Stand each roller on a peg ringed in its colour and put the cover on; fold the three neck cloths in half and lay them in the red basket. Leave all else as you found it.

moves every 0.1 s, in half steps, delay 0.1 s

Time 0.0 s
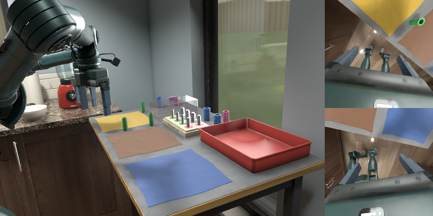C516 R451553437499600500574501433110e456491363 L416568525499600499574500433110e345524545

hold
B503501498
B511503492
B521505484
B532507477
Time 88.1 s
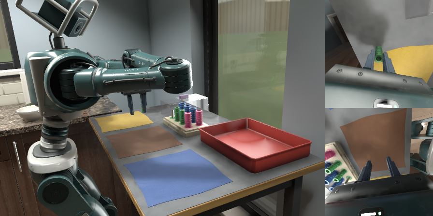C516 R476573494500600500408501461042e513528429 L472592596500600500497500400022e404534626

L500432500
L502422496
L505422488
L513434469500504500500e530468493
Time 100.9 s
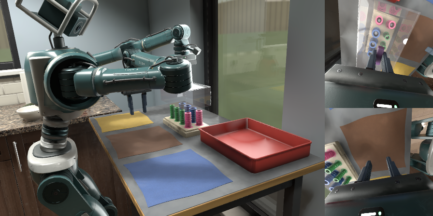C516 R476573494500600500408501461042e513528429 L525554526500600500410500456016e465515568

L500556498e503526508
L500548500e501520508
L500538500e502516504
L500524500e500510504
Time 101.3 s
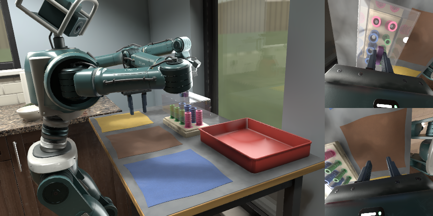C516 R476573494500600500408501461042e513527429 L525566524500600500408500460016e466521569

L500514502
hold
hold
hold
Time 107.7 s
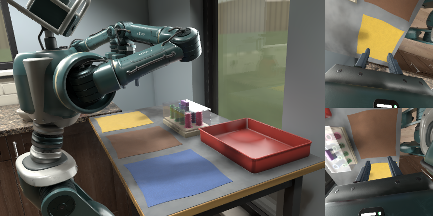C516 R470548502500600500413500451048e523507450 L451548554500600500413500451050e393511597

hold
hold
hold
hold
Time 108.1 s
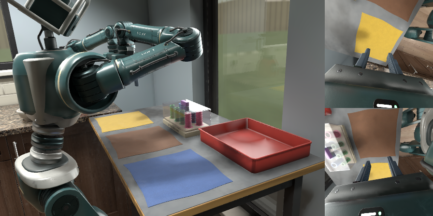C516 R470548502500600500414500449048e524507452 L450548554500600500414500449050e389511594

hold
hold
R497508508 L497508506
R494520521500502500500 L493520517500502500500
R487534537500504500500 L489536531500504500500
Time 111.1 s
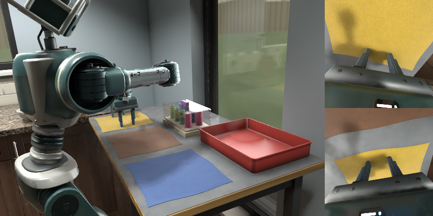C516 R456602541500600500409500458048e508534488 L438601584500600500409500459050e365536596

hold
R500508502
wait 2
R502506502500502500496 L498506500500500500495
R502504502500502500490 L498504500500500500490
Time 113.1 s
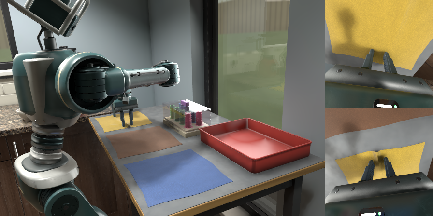C516 R456602541500600500409500459024e508534488 L437601584499600500409499459024e365536596

R502504500500500500497 L500502502500500498497
hold
hold
R502504500500500500496 L502502502502500500497
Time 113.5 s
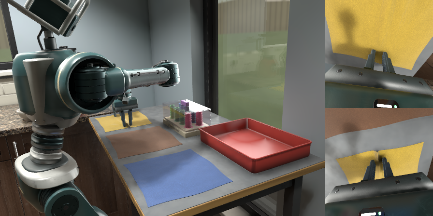C516 R456602541500600500409500459021e508534488 L437601584500600500409500459021e365536596

hold
L500502500500500500497
R502504500500500498494 L500502500500500500494
hold
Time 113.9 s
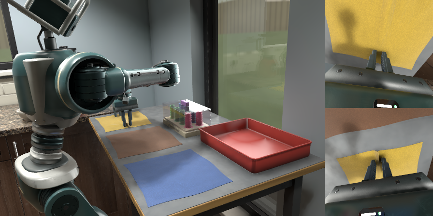C516 R456602541500600500409500459013e508534487 L437601584500600500409500459012e365536596

hold
hold
R502504500500500500496 L502502502500500500496
hold
R502504500500500500497 L502502500500500500497
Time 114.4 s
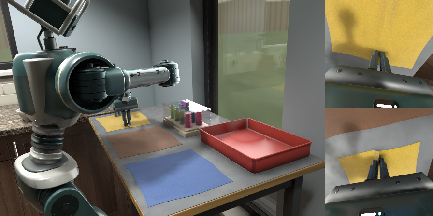C516 R456602541500600500409500459006e508534488 L437601584500600501409500459007e365536596

hold
R500504500500500500505 L500502500500500500507
R500504500500500500495
hold
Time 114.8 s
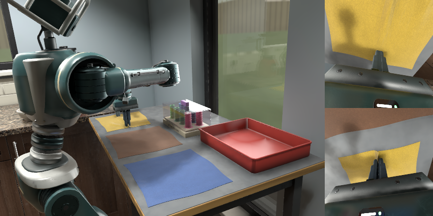C516 R456602541500600501409500459004e508534488 L437601584500600501409500459001e365536596

L500502500500500500495
hold
hold
hold
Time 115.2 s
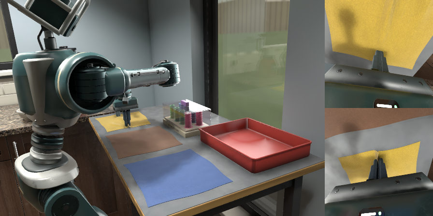C516 R456602541500600501409500459002e508534488 L437601584500600501409500459000e365536596

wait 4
R500496498 L500496502
R500488498 L500488502
R500480500 L500486500
R500478500 L500488498500500500540
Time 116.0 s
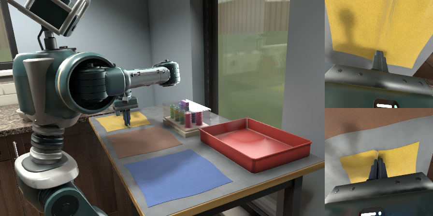C516 R456601541500600500409500459002e508534487 L437600584500600501409500459000e365536596

R500482500 L500492500500500500540
R500488500 L500498500500500500540
R500492500 L500500500500500500540
L500500500500500500536
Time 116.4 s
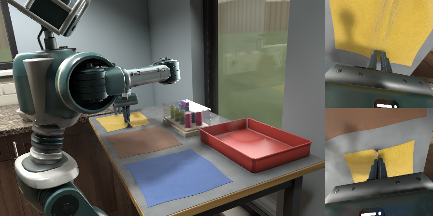C516 R456597541500600501409500459002e508532487 L437599584500600501409500459016e365535596

hold
hold
hold
hold
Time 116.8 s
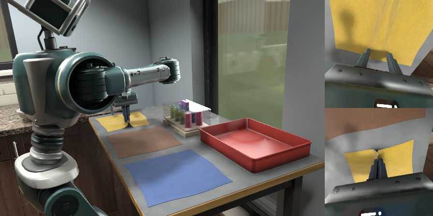C516 R456596541500600500409500459002e508531487 L437599584500600501409500459052e365535596

L500508500
L500514500
L500516500
L500514500
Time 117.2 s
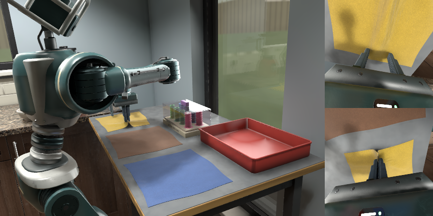C516 R456596541500600500409500459002e508531487 L437600584500600501409500459052e365536596

L500510500
hold
hold
L500506500500500500494
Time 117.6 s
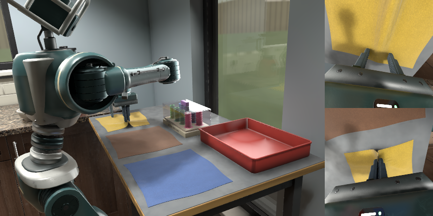C516 R456596541500600501409500459002e508531487 L437601584499600501409500459052e365536596

hold
L502504500500500498500
hold
hold
L502506502500500498494
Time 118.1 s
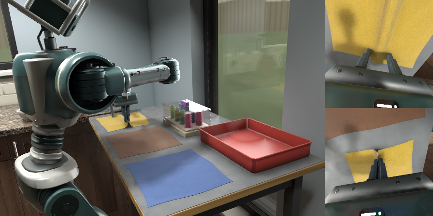C516 R456596541500600500409500459002e508532487 L437601584499600500409500459047e365536596

hold
hold
hold
L502504502500500500493
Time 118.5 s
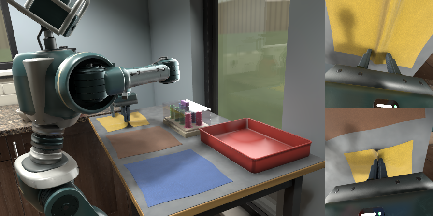C516 R456596541500600501409500459002e508531487 L437601584499600500409500459042e365536596

hold
hold
hold
L500504500500500498495
hold
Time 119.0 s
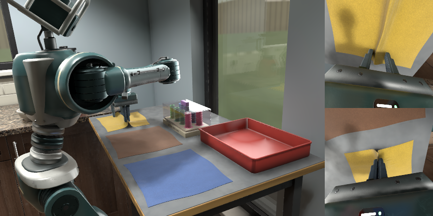C516 R456596541500600500409500459002e508531487 L437601584499600500409499459035e365536596

L500506500500498500497
Le502496500
hold
hold
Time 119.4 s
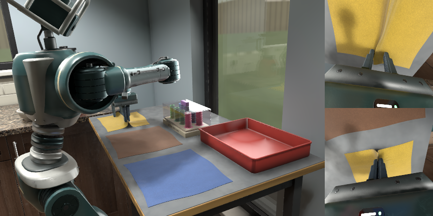C516 R456596541500600500409500459002e508531487 L437601584499600500409500459028e365536596

hold
L500504502500500500496
hold
hold
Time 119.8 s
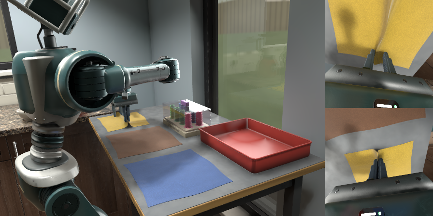C516 R456596541500600501409500459002e508531487 L437601584499600500409500459024e365535596

hold
L500504500500500498494
hold
hold
hold
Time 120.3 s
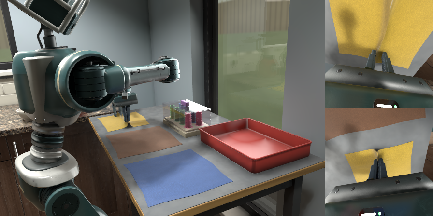C516 R456596541500600501409500459002e508531487 L437601584500600500409500459018e365535596

L500506502500500500494
hold
hold
hold
L502504502500500500495
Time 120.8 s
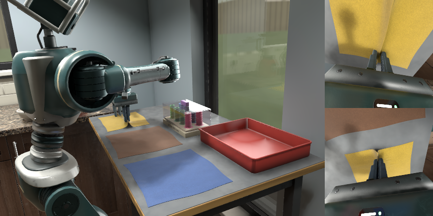C516 R456596541500600501409500459002e508531487 L437601584500600500409500459013e365535596

hold
L500504500500500500497
hold
L498504500500500500505
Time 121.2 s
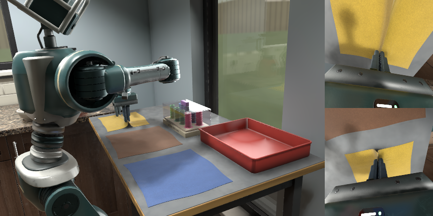C516 R456596541500600500409500459002e508531487 L438601584500600501409500459002e365535596

L498504500500500500495
hold
hold
hold
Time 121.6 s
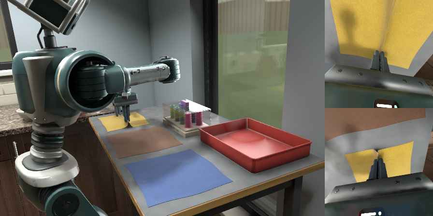C516 R456596541500600500409500459002e508531487 L438601584500600501409501459002e365535596

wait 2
L498500500
R500496500 L498494500
R500492500 L500482500
R500486500 L500468500
R500480500 L500458498500502500500
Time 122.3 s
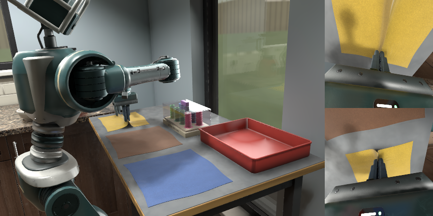C516 R456595541500600500409500459002e508530487 L438600584500600501409500459002e365535596

R500474500500502500500 L500450498
R498462500 L500446500
R498450500 L500444500
R500444500 L500444500
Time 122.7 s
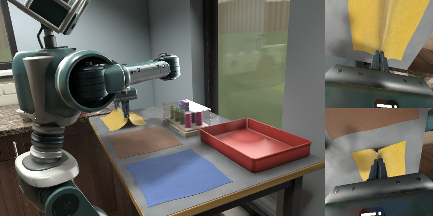C516 R456589541500600500408500460002e508527487 L438589584500600501408500460002e364532596

R500444498 L500444500
R500444500 L500446500
R500446500 L500446498
R500446496 L500446496e506474499
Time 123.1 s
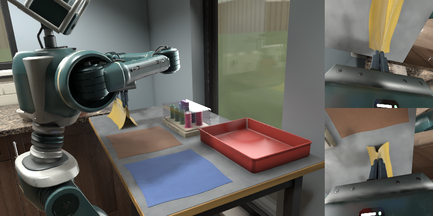C516 R456577541500600501408500460002e508521487 L438577584500600501408501460002e364528597

R501446492500496500500 L499446492498498500500
R505448484500492500500 L496450482498494500500
R508452477498490500500 L496456472500492500500
R512458473498488500500 L495462462500490500500
